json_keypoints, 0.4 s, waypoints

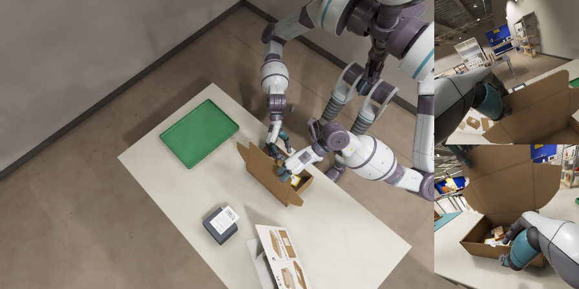R 486 -38 855, 0 72 -70, 100 0 0, 27, tips 21 33 153, 30 79 155, 6 81 154. L 648 82 1088, 24 -20 -95, -97 1 -25, 6, tips 22 -44 153, 30 -72 155, 6 -70 155. Base. Camera 1093 352 2291, -25 -41 -88, -74 67 -10
{"right": {"points": [485.7, -124.2, 938.3, 462.3, -38.0, 854.7, 509.3, -37.9, 854.9], "thumb": [21.5, 32.5, 153.4], "index": [29.9, 79.2, 154.8], "middle": [6.1, 80.6, 154.4]}, "left": {"points": [619.3, 106.5, 1202.1, 635.4, 82.0, 1085.0, 661.0, 81.8, 1091.6], "thumb": [21.8, -44.2, 153.5], "index": [29.6, -72.0, 154.8], "middle": [5.9, -70.1, 155.2]}, "base": [0.0, 0.0, 0.000]}

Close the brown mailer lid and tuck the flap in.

{"right": {"points": [485.6, -124.0, 936.1, 470.2, -37.9, 852.5, 501.5, -37.8, 852.6], "thumb": [21.4, 40.7, 153.4], "index": [30.0, 69.6, 154.9], "middle": [6.1, 72.5, 154.5]}, "left": {"points": [588.3, 106.5, 1184.8, 634.2, 81.3, 1076.4, 651.9, 81.2, 1085.7], "thumb": [22.3, -52.1, 151.7], "index": [29.7, -63.3, 153.6], "middle": [5.9, -64.2, 153.4]}, "base": [0.0, 0.1, 0.000]}
